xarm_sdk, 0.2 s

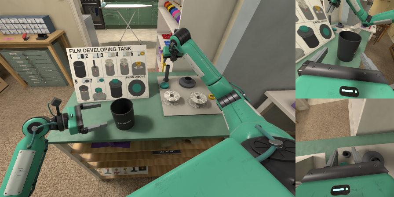R 706 -458 997, 55 -18 -82, -31 -95 -1, 46. L 509 10 942, 4 -97 -26, -100 -4 -1, 110. Camera 128 -36 1367, 64 -30 -71, -43 -90 0
right.set_servo_cartesian([706.4, -458.2, 997.3, -179.6, -35.2, -18.4])
right.set_gripper_position(354)
left.set_servo_cartesian([508.8, 9.8, 942.1, -177.6, -75.1, -90.1])
left.set_gripper_position(850)

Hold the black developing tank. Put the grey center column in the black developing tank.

right.set_servo_cartesian([703.2, -456.5, 997.7, -179.6, -35.2, -18.4])
left.set_servo_cartesian([501.6, -17.8, 943.8, -177.8, -75.1, -93.3])
